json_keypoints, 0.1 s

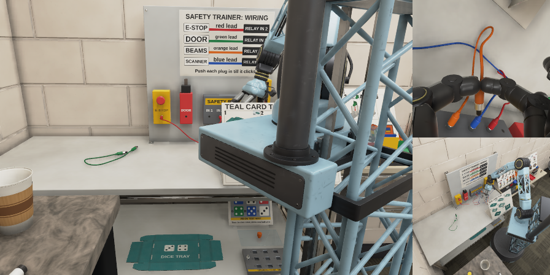R 567 -292 159, 8 29 -95, 5 95 29, 0, tips 0 -13 158, 30 96 175, 0 8 161, -30 98 175. Camera -358 591 474, 77 -56 -30, -58 -81 1
{"arm": {"points": [558.1, -326.7, 273.5, 566.7, -301.4, 156.1, 567.6, -282.3, 162.0], "thumb": [0.0, -13.2, 158.0], "index": [30.3, 96.0, 175.3], "middle": [0.0, 7.9, 160.7], "ring": [-30.3, 97.8, 174.9]}}

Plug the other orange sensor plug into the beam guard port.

{"arm": {"points": [537.7, -374.4, 265.0, 553.3, -347.5, 148.6, 557.9, -329.2, 155.2], "thumb": [0.0, 1.3, 148.5], "index": [30.3, 95.9, 175.3], "middle": [0.0, -16.1, 142.8], "ring": [-30.3, 95.1, 176.1]}}
